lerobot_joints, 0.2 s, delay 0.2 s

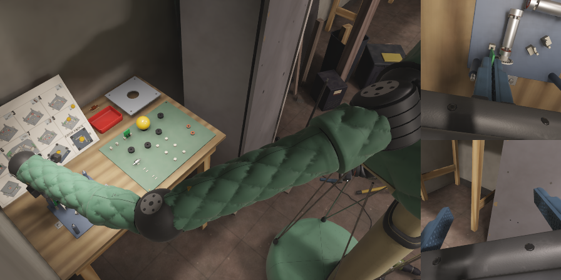R joints -44 21 -20 101 164 -29 -7, 243 -120 693, 80 58 -14, 59 -73 34, 110. L joints 51 63 -62 52 87 -75 78, 752 845 931, 0 -11 -99, -100 -7 0, 2. Torso joints 891. Base. Camera -17 894 1983, 44 -45 -78, -69 -72 3
{"right_j1.pos": -44.1, "right_j2.pos": 20.7, "right_j3.pos": -19.7, "right_j4.pos": 101.2, "right_j5.pos": 163.9, "right_j6.pos": -29.5, "right_j7.pos": -7.0, "right_grip.pos": 100, "left_j1.pos": 51.0, "left_j2.pos": 63.4, "left_j3.pos": -61.5, "left_j4.pos": 52.4, "left_j5.pos": 87.2, "left_j6.pos": -75.5, "left_j7.pos": 78.2, "left_grip.pos": 2, "t1.pos": 891.3, "forward.pos": 0.0, "left.pos": 0.0, "turn_left.pos": 0.0}

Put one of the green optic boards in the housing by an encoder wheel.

{"right_j1.pos": -44.1, "right_j2.pos": 20.7, "right_j3.pos": -19.7, "right_j4.pos": 101.2, "right_j5.pos": 163.9, "right_j6.pos": -29.5, "right_j7.pos": -7.0, "right_grip.pos": 100, "left_j1.pos": 50.6, "left_j2.pos": 63.5, "left_j3.pos": -61.4, "left_j4.pos": 52.7, "left_j5.pos": 87.4, "left_j6.pos": -75.2, "left_j7.pos": 78.3, "left_grip.pos": 0, "t1.pos": 891.3, "forward.pos": 0.0, "left.pos": 0.0, "turn_left.pos": 0.0}
